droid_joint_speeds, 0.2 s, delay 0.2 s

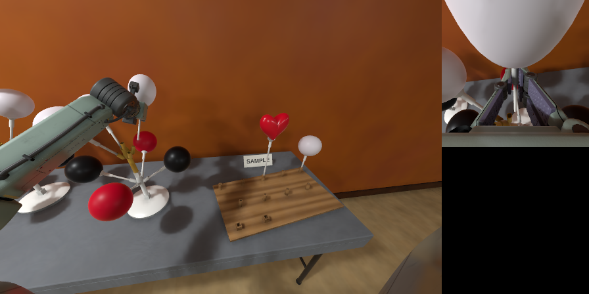R joints -52 105 64 101 -68 -65 152, 887 -48 441, 87 -18 -46, -33 -90 -27, 8. Torso joints 607. Base. Camera 234 -44 639, 74 -42 -52, -50 -87 0

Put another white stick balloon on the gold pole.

[-0.07, -0.05, 0.04, 0.09, 0.04, 0.05, -0.03, 1.00, 0.000, 0.000, 0.000, 0.00]
